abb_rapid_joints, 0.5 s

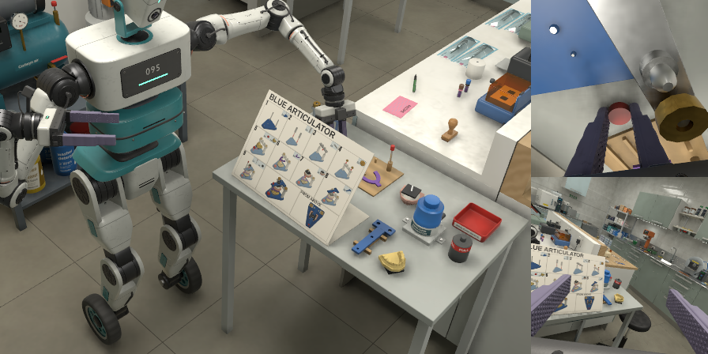R joints 4 39 54 136 -63 81 -28, 341 -254 1247, 59 80 -7, 79 -57 23, 128. L joints 25 89 -45 93 94 -49 -17, 442 522 857, 34 -11 -93, 31 95 0, 29. Torso joints 390. Base. Camera 1530 -913 2218, -54 54 -64, 68 73 5
T_ROB_R: MoveAbsJ [4.4,39.2,54.3,136.2,-63.0,81.5,-28.1], vmax, fine, tool0;
T_ROB_R: g_MoveTo 128.0;
T_ROB_L: MoveAbsJ [25.1,88.9,-45.3,93.2,94.1,-49.3,-16.9], vmax, fine, tool0;
T_ROB_L: g_MoveTo 28.5;
Set_torso [389.8];
Set_base [0.0,0.0,0.0];

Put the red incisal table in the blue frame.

T_ROB_R: MoveAbsJ [4.4,39.2,54.4,136.2,-62.9,81.6,-28.1], vmax, fine, tool0;
T_ROB_L: MoveAbsJ [25.5,91.3,-44.7,95.5,95.3,-50.1,-16.0], vmax, fine, tool0;
T_ROB_L: g_MoveTo 0.0;
